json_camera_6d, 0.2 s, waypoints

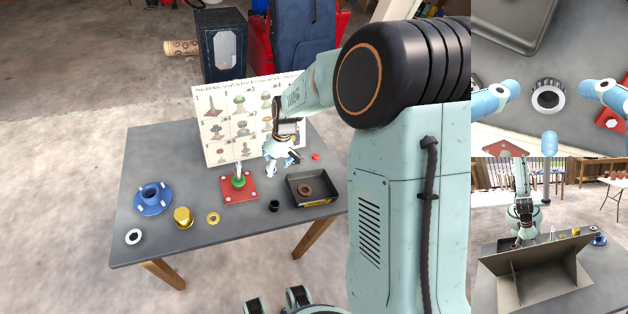R 140 30 753, 0 63 77, -100 7 -5, 64, tips 0 -40 147, 34 20 147, -35 20 146. Base. Camera 650, 0 -64 -77
{"arm": {"position": [0.140, 0.030, 0.753], "rotation": [0.086, 0.770, -0.632, -0.996, 0.067, -0.054], "gripper": 0.064, "thumb": [0.000, -0.040, 0.147], "index": [0.034, 0.020, 0.147], "middle": [-0.035, 0.020, 0.146]}, "base": [0.000, 0.000, 0.000]}

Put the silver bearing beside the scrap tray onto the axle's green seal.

{"arm": {"position": [0.137, 0.038, 0.774], "rotation": [0.085, 0.768, -0.635, -0.996, 0.064, -0.056], "gripper": 0.065, "thumb": [0.000, -0.041, 0.147], "index": [0.034, 0.020, 0.147], "middle": [-0.035, 0.020, 0.146]}, "base": [0.000, 0.000, 0.000]}
